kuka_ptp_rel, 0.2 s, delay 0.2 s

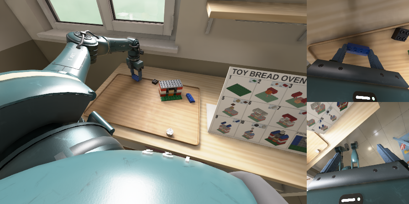R joints -21 137 35 106 -47 83 -143, 396 -263 329, 0 0 -100, 0 -100 0, 110. L joints 90 57 -114 48 -74 73 -13, 513 554 44, 0 0 -100, -3 -100 0, 62. Torso joints 370. Base. Head 40 48. Camera 90 51 496, 52 43 -74, 64 -77 0

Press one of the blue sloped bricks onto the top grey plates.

R: PTP_REL {A1 -0.08, A2 0.05, A3 0.01, A4 -0.07, A5 0.01, A6 -0.01, A7 -0.03}
L: PTP_REL {A1 3.38, A2 0.07, A3 1.13, A4 8.88, A5 -2.23, A6 2.53, A7 0.25}
L: GRIP(53.7)
